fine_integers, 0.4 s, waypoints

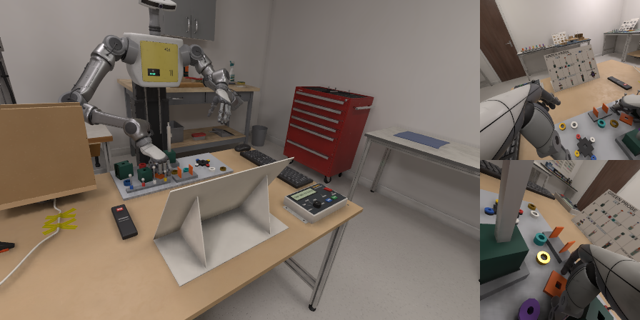R 647 -210 19, 0 0 -100, 86 51 0, 28, tips 15 20 123, 16 82 124, 7 47 80, -11 44 71. L 599 91 251, 0 -41 -91, -100 0 0, 104, tips 9 10 133, 25 -112 135, 7 -113 135, -11 -113 131. Base. Camera 1585 -525 557, -70 58 -42, 60 80 10
64732,-21024,1946,-15592,-27268,13,2846,1457,1978,12282,1632,8208,12419,678,4681,7998,-1097,4363,7132,59909,9087,25087,19858,-19878,4258,10370,876,997,13307,2489,-11244,13485,650,-11259,13531,-1134,-11316,13132,0,0,0

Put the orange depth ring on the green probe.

64701,-21000,2043,-15686,-27209,76,2267,1496,2186,12227,1748,7561,12393,668,4737,8057,-1100,4360,7160,59887,9089,25087,19862,-19882,4252,10370,877,992,13309,2490,-11245,13485,652,-11259,13531,-1134,-11316,13132,14,-25,4
